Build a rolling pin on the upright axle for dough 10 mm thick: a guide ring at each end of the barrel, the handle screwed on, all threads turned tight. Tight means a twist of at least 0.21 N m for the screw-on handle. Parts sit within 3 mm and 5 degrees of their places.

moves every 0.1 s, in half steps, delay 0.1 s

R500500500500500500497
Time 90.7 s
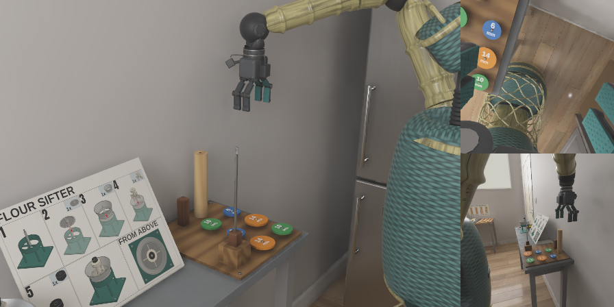C520 R517611663499600500553500585112e629530700

R505510488503502503500
R512524471507504508492
R522538449513508515500
R530550433518510519494e521458433
R534560425519512521500
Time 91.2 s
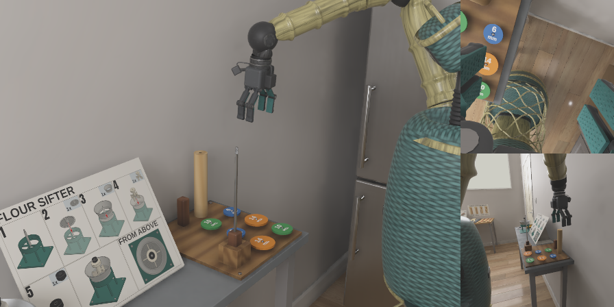C520 R519616658493600505556499583103e632527694

R532562426518512519495e507464420
R532562426518512519500e490482447
R534562425518512519494e476494463
R534562425517510520500e464498463
R533562423517510520495e452502458
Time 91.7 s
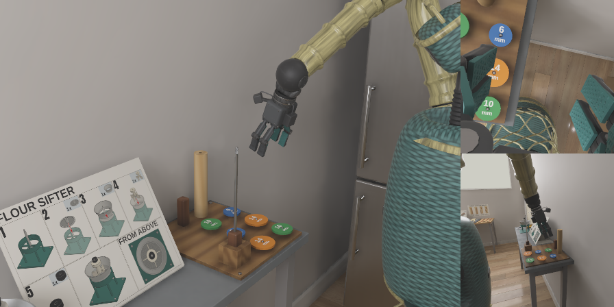C520 R529634636475593527566496575088e631519677

R533562423518512519500e436508455
R532562426518512519494e424516450
R532562426517512522500e422514428
R534562425517512522495e412520418
R530566428518510519500e413526399
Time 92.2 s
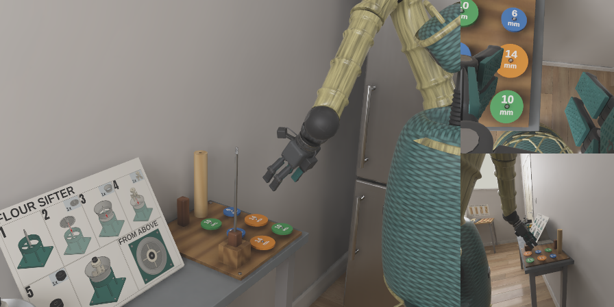C520 R538651615462581545575498566075e614521661

R526574436516510518500e407538394
R520572454512508513500e415544419
R511562476e436538448
R504542493e465524473
R501518498e487508491
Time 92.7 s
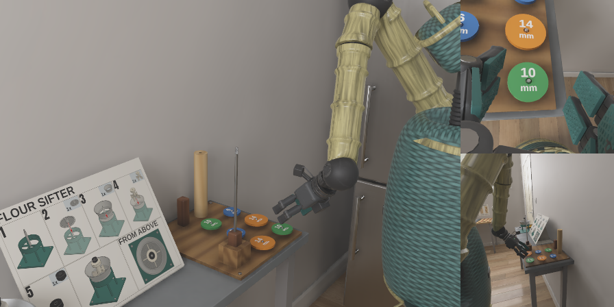C520 R543668603457570556579500561073e592531638

Re499502502
hold
hold
R492508509e484510517
R481520520501500502500e460530539
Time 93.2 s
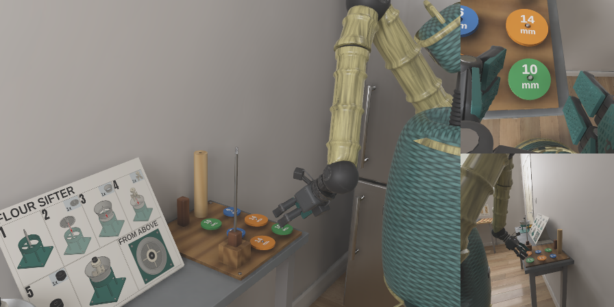C520 R543671603457571556579500562073e590532637

R473532529e454538541
R473536529e465530521
R483532520e476520503
R490526509e482516495
R495520504e484516501
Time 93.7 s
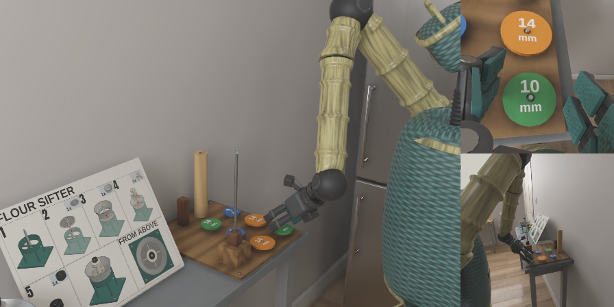C520 R537679609456570556579500561073e581539644

R499510502e483516513
R502504499e486514517
hold
R500500500
R500498500501500502476
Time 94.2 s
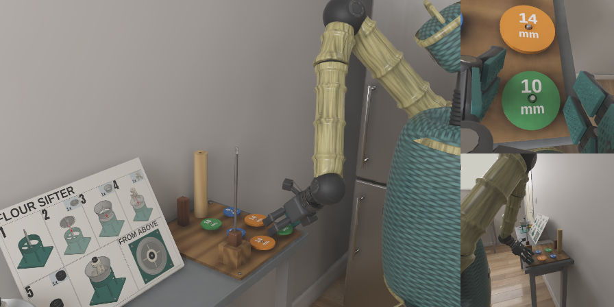C520 R537681609456570556579500561073e577543646

R500500500
hold
hold
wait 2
R500484500
R499466498499498498500
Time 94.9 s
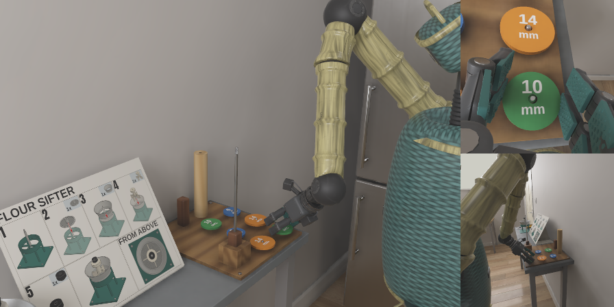C520 R537681609456570556579501561058e577543645

R498440494500494500500e540468534
R497420489500488500500e554462540
R491404478500486500500e562456538
R486398469500486500500e560460532
R485396465500486500500e559464528
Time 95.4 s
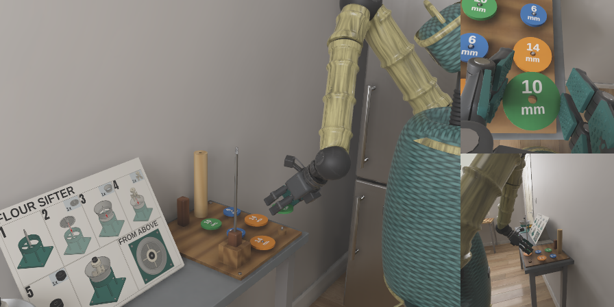C520 R535660606451570552573501568058e589534653

R485398463500486500500e554470527
R485398463501486502500e549476525
R483398463501484502500e546480522
R480398462500484500500e541482519
R478400461500486500500e532486515
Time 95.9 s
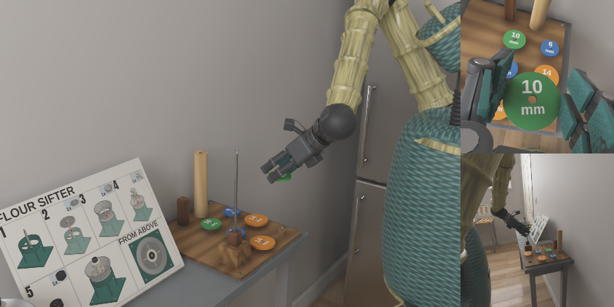C520 R532635596445570545564501577058e604526661

R470404457500486500500e521492508
R461408453500484500500e509496503
R450416450501482502500e497500497
R439426450501480502500e485506492
R426442447501480502500e470514484
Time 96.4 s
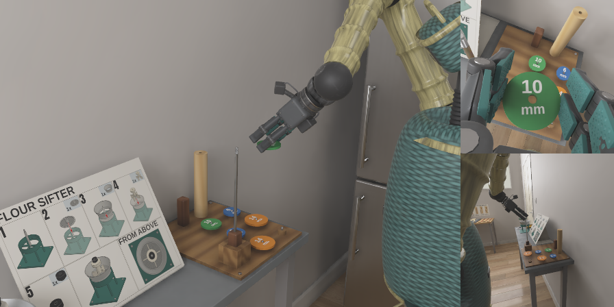C520 R521607583439570536551500586058e608524663

R419458445501480502500e458518479
R425478454501484502500e458520479
R440492466499488502500e464518484
R466498483499492502500
R488500495
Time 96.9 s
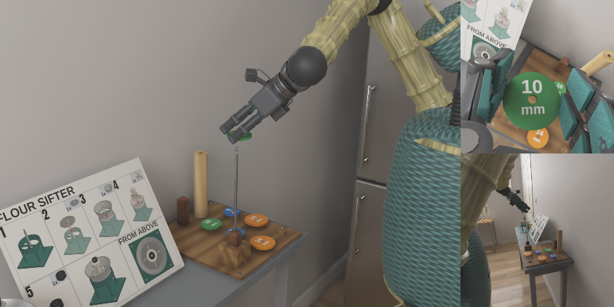C520 R503599572434570527538500592058e598529658

hold
hold
hold
hold
R502512499
R502522499
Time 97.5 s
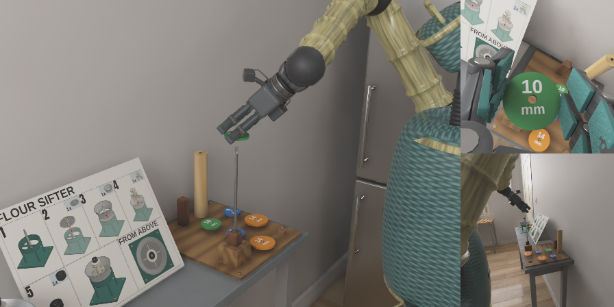C520 R502599571434570526537500593058e598529658

R500526500
R500520500
R500516500
R499512498
R499512498e492506500
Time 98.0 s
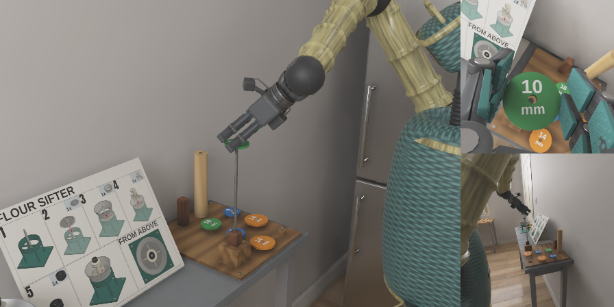C520 R503605571433570527537500593058e597529657

R502510499e492506502
R502506501
hold
R500500500
hold
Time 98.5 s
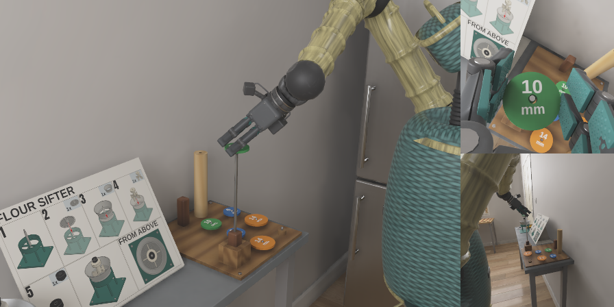C520 R503607571434570526537500593058e595530657

hold
R500508500
R500516500
R499520498
R500516500
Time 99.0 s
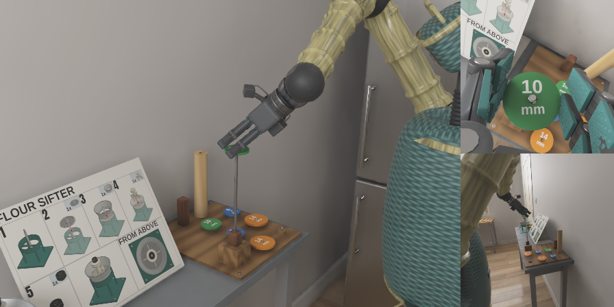C520 R503609571434570526537500593058e595530657

R500510500
hold
hold
hold
R500526500e487508498
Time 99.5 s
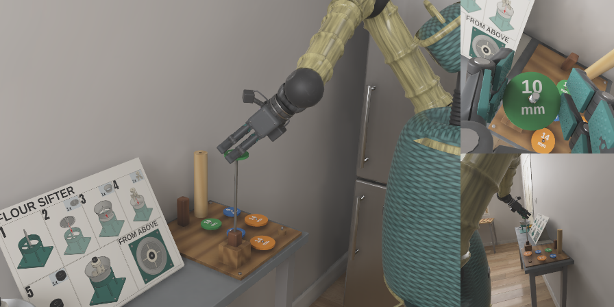C520 R502611571434570526537500593058e594531656

R500556500e477514492
R500586500e470518484
R502600499e465524479
R502608499e459528475
R502610499e456530472
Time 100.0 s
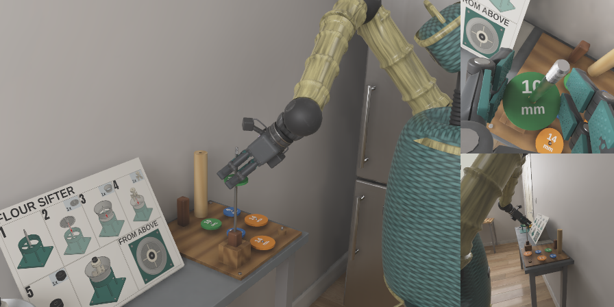C520 R502631571433570527537500593058e588534653

R502610499e455534470
R502604499e455536470
R502588499e461532474
R500566500e471526480
R502542501e481518487
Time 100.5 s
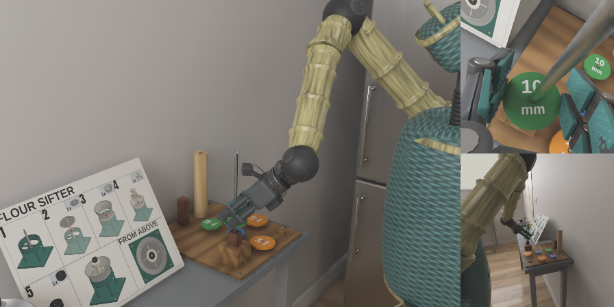C520 R502656571433570527537500593058e577543645

R502524501
R500510500
hold
hold
R500500500500500500524
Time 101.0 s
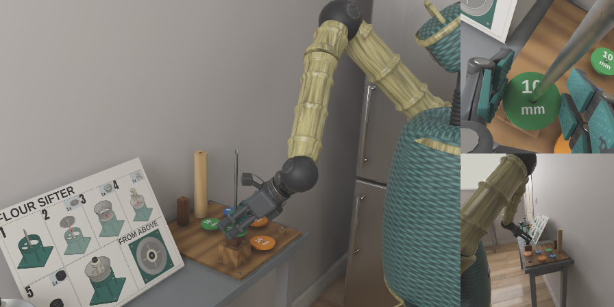C520 R502662571433570526537500593058e574546643

hold
hold
hold
hold
hold
R522486491
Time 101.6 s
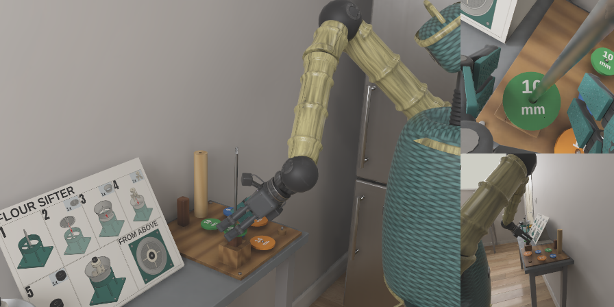C520 R502663571433570526537500593082e574546643

R547468484
R568450482e537466505
R579440491499502496497e544462522
R574432517494504487500e549464558
R565430541490508480493e548476596
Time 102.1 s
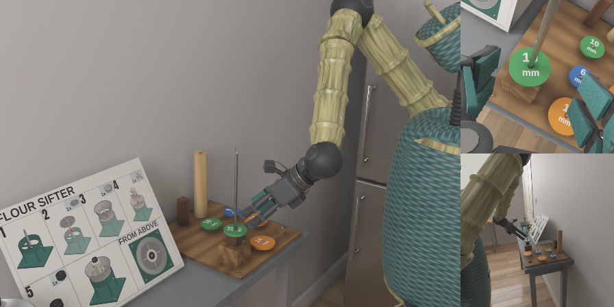C520 R518651568435571526538501593080e582539645

R542436563486510473500e538498624
R514444573484510469497e526516634
R483450582484512469500e516532629
R461456587485512471500e509542619
R445464588486510475500e502548602
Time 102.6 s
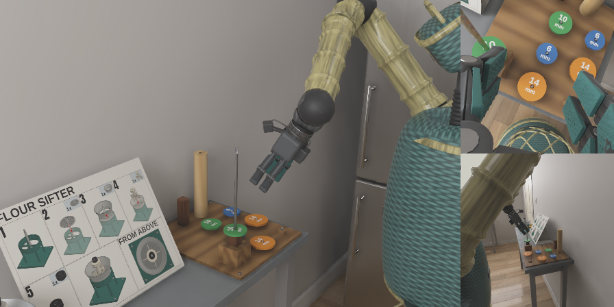C520 R524636584454586521545503589072e591539675

R434470587489508478496e496546583
R429476582490506480500e492546565
R426478579490506482497e488544552
R423480578490508482500e484544543
R423480578490508482497e479544534
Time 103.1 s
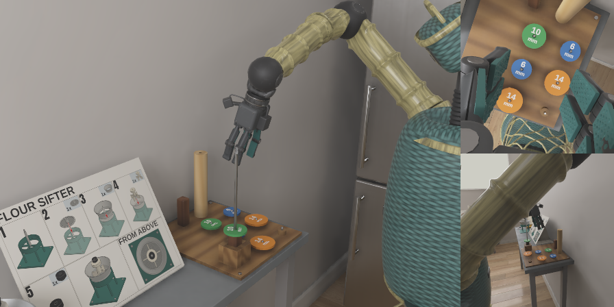C520 R507628607474596513552503586065e590552697

R423480578490508480500e476546526
R425480577490508480497e472546517
R424486575489508478500e465546509
R429498570489508478500e461546503
R450526549492506488500e470540505
